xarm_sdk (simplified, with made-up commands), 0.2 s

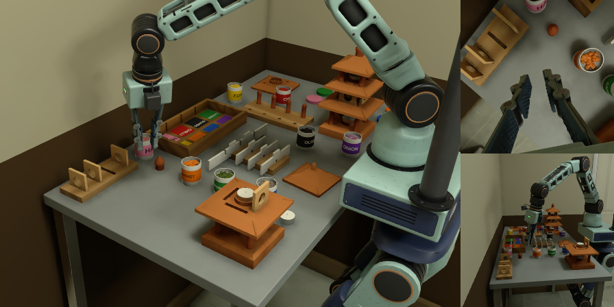R 537 300 146, 19 -13 -97, -53 -84 1, 23. Base. Camera -215 1094 748, 47 -72 -51, -83 -56 4
arm.set_servo_cartesian([536.6, 300.5, 145.9, 179.4, -13.3, -32.2])
arm.set_gripper_position(142)
base.move(0.0, 0.0, 0.0)

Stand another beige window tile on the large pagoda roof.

arm.set_servo_cartesian([566.7, 313.9, 135.9, 180.0, -12.3, -22.8])
base.move(-0.1, 0.2, 0.0)
